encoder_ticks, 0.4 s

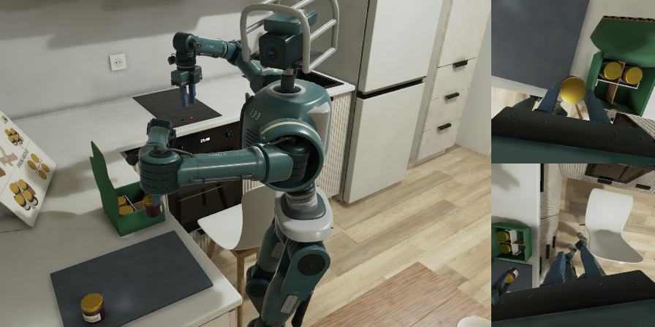R joints 122 69 -93 121 -66 107 -89, 339 -289 303, 1 0 -100, -59 -81 0, 30. L joints 98 25 -99 110 -97 89 -62, 425 73 146, 19 13 -97, 53 -85 0, 48. Torso joints 474. Base. Camera 179 1115 839, -3 -87 -49, -100 3 0
3431,2836,995,3425,1294,3263,1035,30,3161,2331,925,3302,946,3059,1339,48,474,0,0,2048

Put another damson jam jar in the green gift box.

3432,2836,996,3425,1296,3264,1034,30,3149,2122,930,3029,965,3047,1273,38,474,0,0,2048
